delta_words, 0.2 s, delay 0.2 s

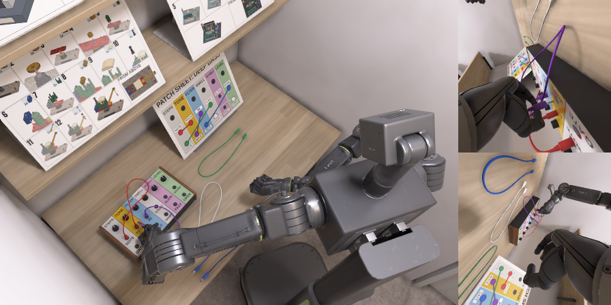R 166 1227 608, -58 36 73, -79 -3 -62, 12, tips 14 22 90, 14 57 92, 6 37 62, -9 33 56, -18 33 50. L -234 1290 428, -70 47 55, -59 5 -80, 3, tips 15 -26 90, 16 -44 93, 5 -38 52, -8 -36 47, -18 -35 43. Base. Camera 2187, 5 86 51, 100 -6 0

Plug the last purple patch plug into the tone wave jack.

R right 0 open 1t500500500i500501500m500500500r500500500l499500499 L right 1 down 4 tipright 1 close 3t502489495i503512492m500501501r500500500l500500500 B500500500
